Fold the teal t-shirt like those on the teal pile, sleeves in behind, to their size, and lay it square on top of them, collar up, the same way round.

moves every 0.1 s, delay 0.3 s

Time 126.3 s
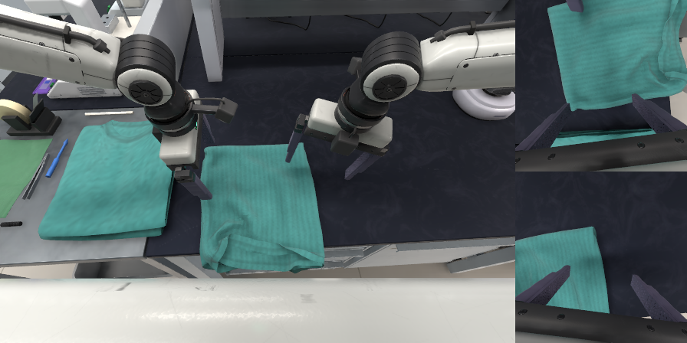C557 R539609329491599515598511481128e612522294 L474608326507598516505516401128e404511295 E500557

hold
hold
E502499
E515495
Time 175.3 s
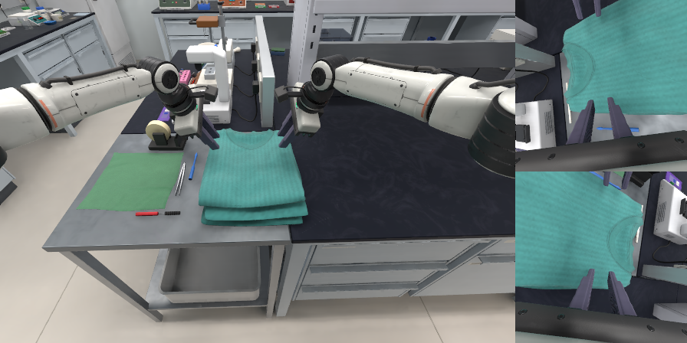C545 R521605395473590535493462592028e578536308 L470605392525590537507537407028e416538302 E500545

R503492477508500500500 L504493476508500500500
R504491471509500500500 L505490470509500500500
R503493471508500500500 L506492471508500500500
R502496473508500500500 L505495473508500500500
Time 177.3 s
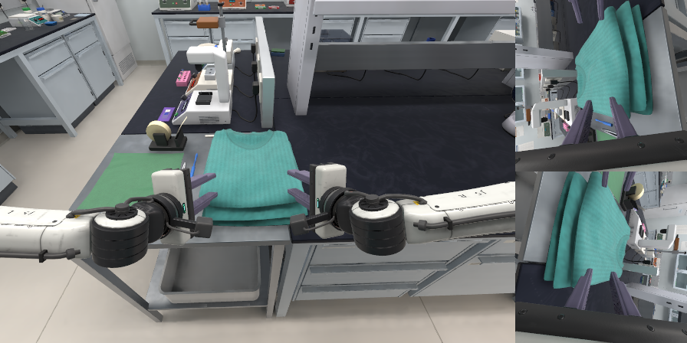C545 R524603349471551581494415552036e614544291 L475603345523551583505585447036e387551281 E500545

R500509486507500500500 L500509487507500500500
R500511487507500500500 L501511487507500500500e505517498
R500512488507500501500e495517499 L501512488507500500500e506516499
R501513490506500501500 L500513490507500500500
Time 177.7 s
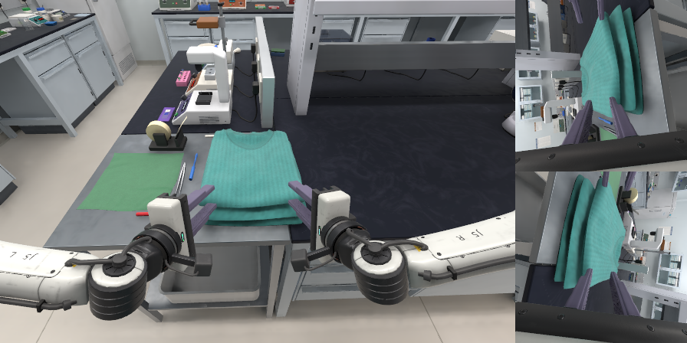C545 R524606342471541587495409541036e613552290 L475606338523541588505590457036e388559279 E500545

R500513491505500500500 L500512491506500500500
R500509494503500499500 L500508494
L500503498
R500500500500500500500
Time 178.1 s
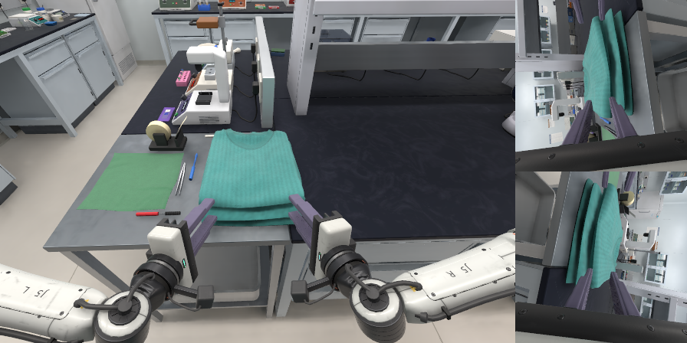C545 R524611337471532590496405532036e611560289 L475611333523531592505594467036e390566277 E500545

hold
R500500500
hold
R500501504 L500501504
R500503510 L500502510
R500504513 L500503513
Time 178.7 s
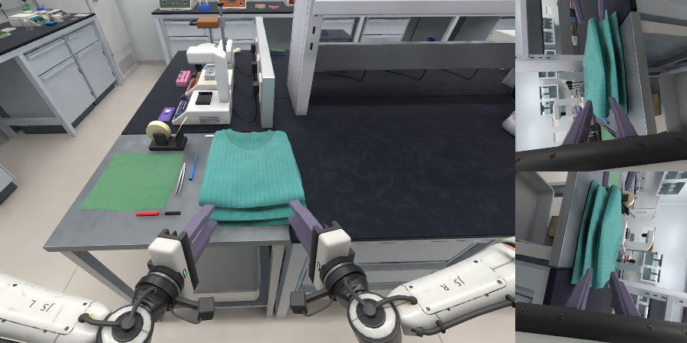C545 R524612336471530591495405530036e611561289 L475613332523530593505595468036e390567277 E500545

R500504512 L499504512
R500503510 L499504510
R500504508 L500504508
R500504507 L500504507
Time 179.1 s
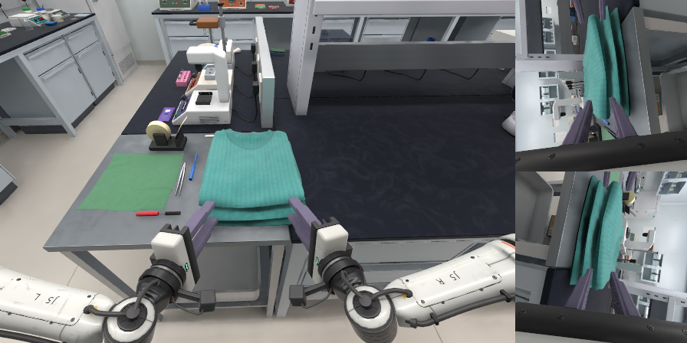C545 R524614340471530591495405530036e611561289 L475614336523530593505595468036e390566278 E500545

R499504505 L500505505
R499504503 L500504503
hold
hold
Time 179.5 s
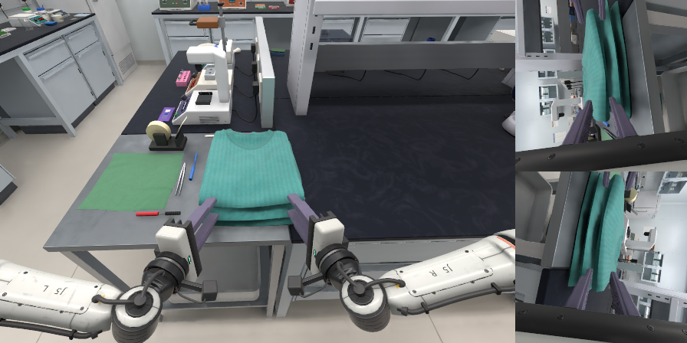C545 R524615343471530591495405530036e610561290 L475615339523530593505595468036e391566278 E500545

hold
R500501504 L500501504
R500501508e499496503 L499501508e502496505
R500500511e498495504 L499501511
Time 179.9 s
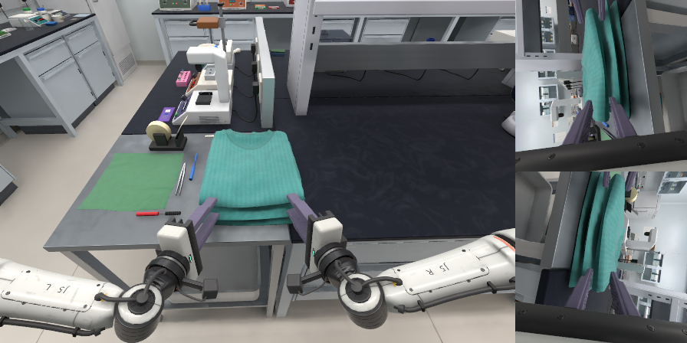C545 R524616344471530591495405530036e610561290 L475616340523530593505595468036e391566279 E500545

R500500512e498496503 L500501512
R500500512e499497502 L500501512
R499500511e499497502 L500501512
R500499510e499496502 L500501510
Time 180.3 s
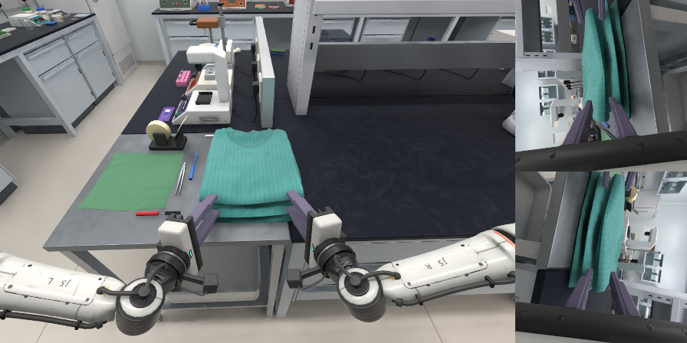C545 R524615348471530591495405530036e609559291 L475616344523530593505595468035e391564280 E500545

R500499508 L500501508
L500501505
hold
hold
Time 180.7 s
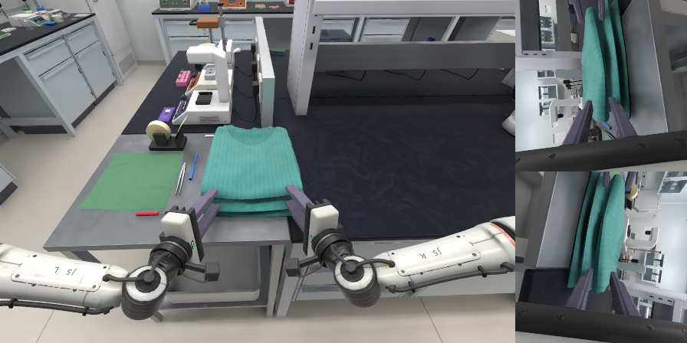C545 R524615351471530591495405530036e609558292 L475616347523530593505595468035e392563281 E500545

R500500501
R500501501
hold
R500502499 L500501499
R500501497 L500501497
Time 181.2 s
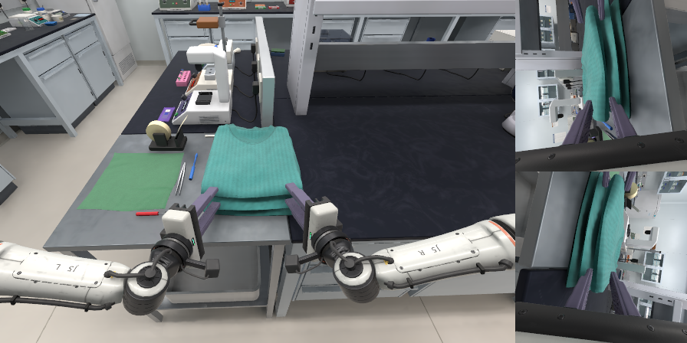C545 R524615352471530591495405530036e609558292 L475616348523530593505595468035e392563281 E500545

R500501494 L500501494
R500501492 L501501491
R500501492 L501501490
R500501492 L501502490
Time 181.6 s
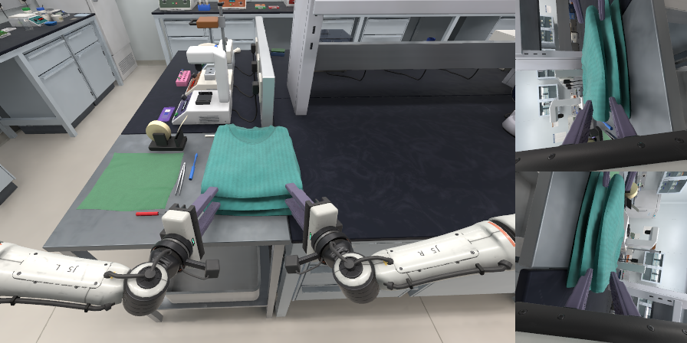C545 R524615351471530591495405530036e609558291 L475616348523530593505595469035e392563281 E500545

R500501491 L500501490
R500501492 L500501490
R501501493 L500501492
R500501494 L500501493
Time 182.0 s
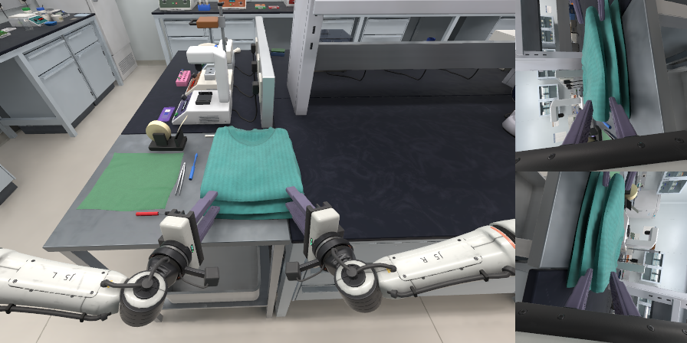C545 R524615348471530591495405530036e609559291 L475616344522529593505595469035e391565280 E500545

R500501496 L500501495
R500501498
L500501499
hold
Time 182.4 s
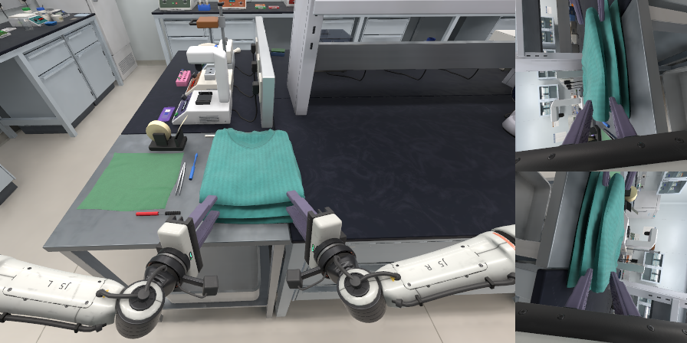C545 R524615345471530591495405530036e610560290 L475616340523529593505595469035e391566279 E500545

hold
R500499499 L500499500
R500498499 L500497500
R500498500
R500498501
R500499503 L499499504
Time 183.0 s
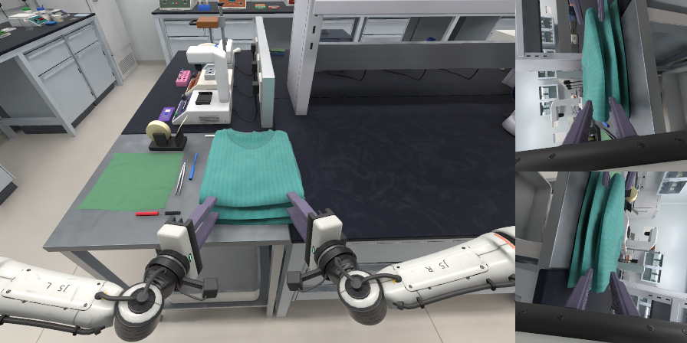C545 R524615345471530591495405530036e610560290 L475615340523530593505595468036e391565279 E500545

R500499505 L499500506
R500499507 L500500507
R499500508 L500500508
R499500508e499496503 L500500509
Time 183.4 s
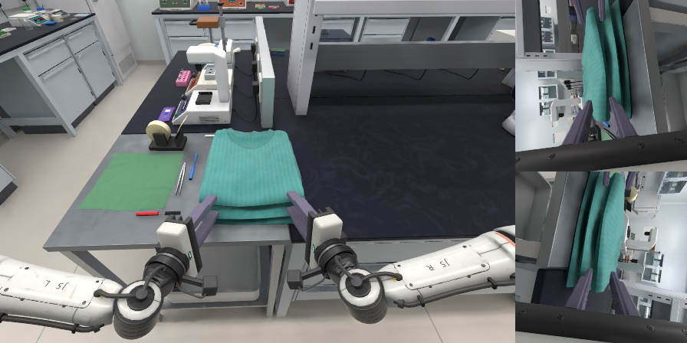C545 R524615346471530591495405530036e610560290 L475615341523530593505595468036e391565279 E500545

R500500508e498496503 L500500510
R500501508e498498502 L500500509
R500501508e498498502 L500500508
R500500508 L500500508
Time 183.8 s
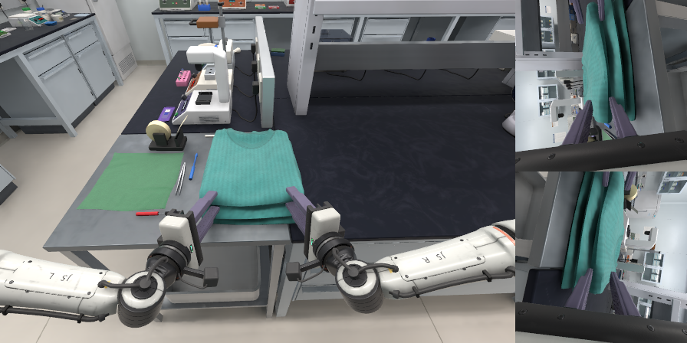C545 R524615349471530591495405530036e610558291 L475615345523530593505595468036e391564280 E500545

R500500506 L500500507
R500500504
hold
hold
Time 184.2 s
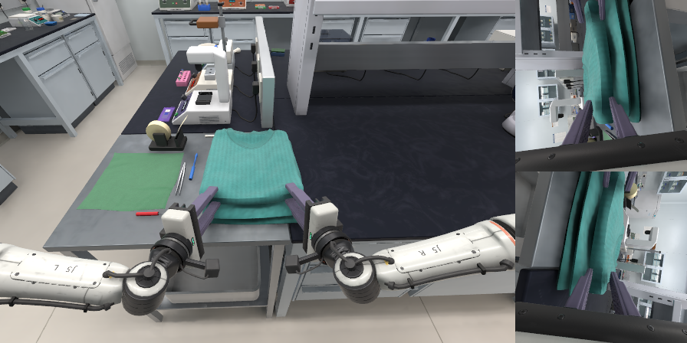C545 R524615352471530591495405530036e609558292 L475615349523530593505595468036e391563280 E500545

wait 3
R500499501497500499509 L500499502497500501509
R500497502493500498500 L500497503493500502500e500486506
R500497503491500497500 L500497503491500503500
R499500502490500497500 L500500502490500503500
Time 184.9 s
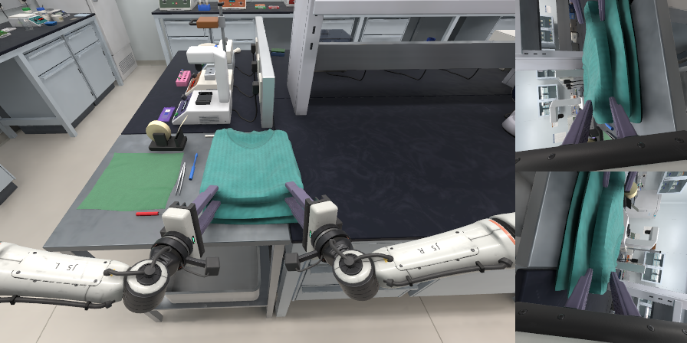C545 R524615353471531591495405531036e609557292 L475615349523531593505595468036e391563281 E500545

R499501502490500497500 L501501502489500503500
R499501502490500497500 L501501502489500503500
R499501502490500497500 L501501502490500502500
R500501501492500497500 L500501501492500502500
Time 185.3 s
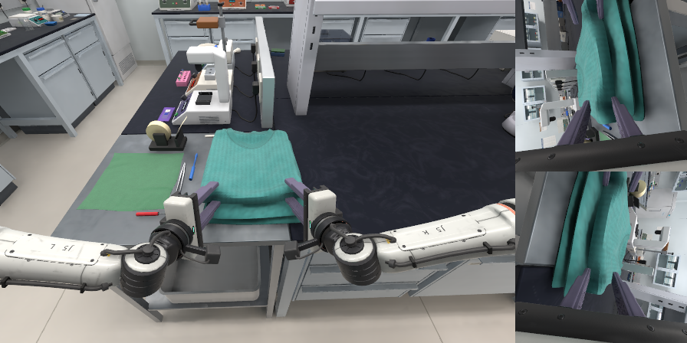C545 R523614354473544585491410544045e609550294 L475615350521544587501589455045e391556284 E500545

R500500500495500499500
R500500500
R500500501500500500500 L500500500499500500500
hold
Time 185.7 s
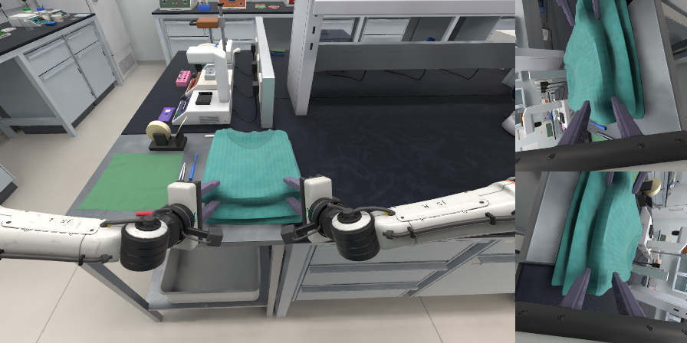C545 R523615354475556579487417555045e608545295 L475615351519556581498582443045e392552286 E500545

hold
hold
R500500500500500500494 L500500500500500500494
hold
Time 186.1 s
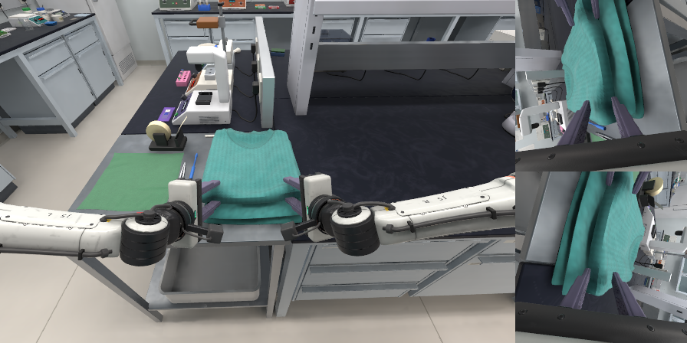C545 R523615354475557578487418555045e608544295 L475615350519557580498582442045e392551286 E500545

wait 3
R500500500500500500494 L500500500500500500494
hold
R500500500500500500494 L500500500500500500494
hold
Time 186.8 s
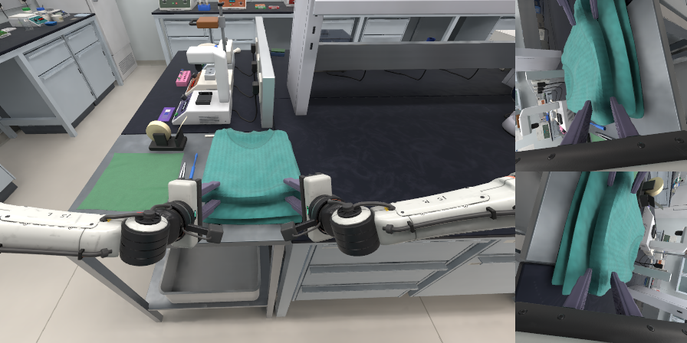C545 R523615354475557578487418555033e608544295 L475615350520557580498582442033e392551286 E500545

R500500500500500500494 L500500500500500500494
hold
R500500500500500500494 L500500500500500500494
hold
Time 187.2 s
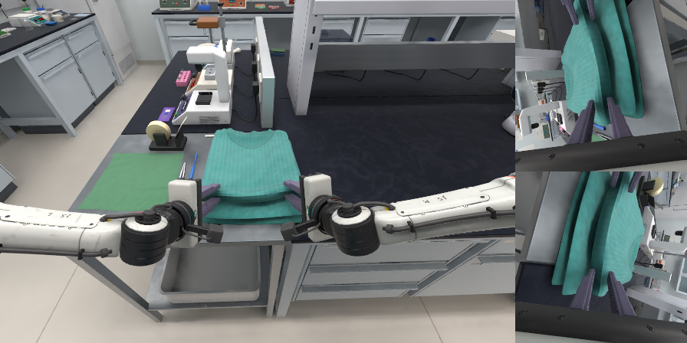C545 R523615354475557578487418555021e608544295 L475615350520557580498582442021e392551286 E500545

R500500500500500500494 L500500500500500500495
hold
R500500500500500500497 L500500500500500500497
hold
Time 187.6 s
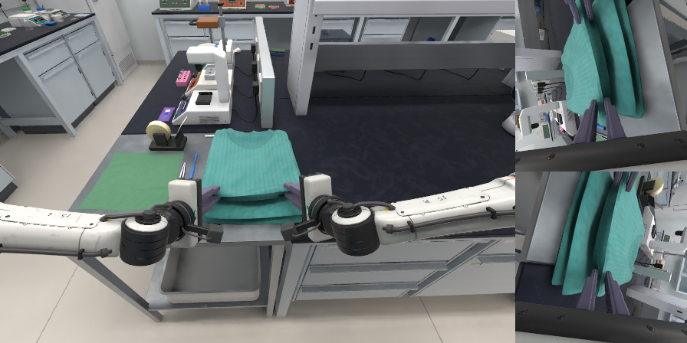C545 R523615354475557578487418555010e608544295 L475615350520557580498582442011e392551286 E500545

R500500500500500500497 L500500500500500500497
hold
hold
hold
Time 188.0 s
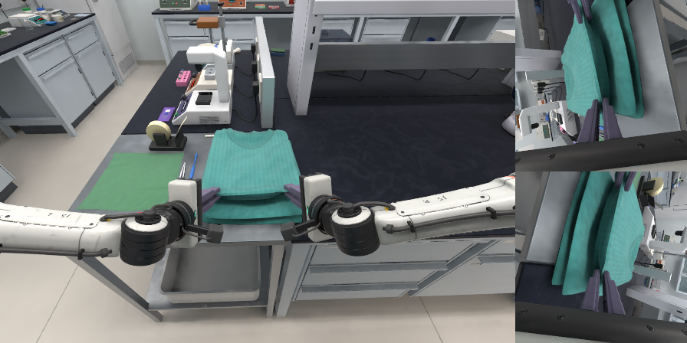C545 R523615354475557578487418555007e608544295 L475615350520557580498582442007e392551286 E500545

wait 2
L500501500
R500501499
R500502499 L500502499
R500502499 L500502499
R500502499 L500502499
R500502499 L500502499
